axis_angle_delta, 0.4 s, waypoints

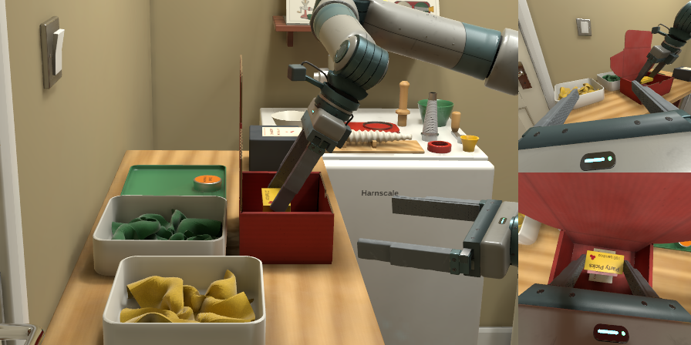R 667 -139 78, 47 -14 -87, -28 -96 0, 88. L 633 187 140, 71 -70 -7, -69 -71 11, 128. Base. Camera 1123 1145 544, -30 -91 -30, -95 31 1

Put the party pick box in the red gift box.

right position: 0.0 0.0 -3.0; rotation: 0.56 -0.57 0.60 0.1; gripper: 8.6
left position: 0.0 0.0 0.0; rotation: 0.33 -0.94 -0.08 0.1
